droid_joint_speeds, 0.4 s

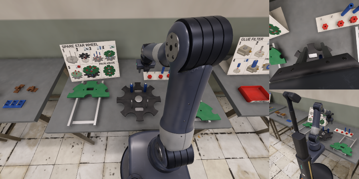R joints -7 29 92 -1 40 4, 553 59 198, 33 3 -94, 7 -100 -1, 46. Torso joints 539. Base. Head -3 54. Camera 14 150 734, 58 -3 -81, -5 -100 0

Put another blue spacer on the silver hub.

[0.40, 0.40, -0.45, 0.19, 0.06, -0.50, 0.58, 0.000, 0.000, 0.000, 0.000, 0.00, 0.00]
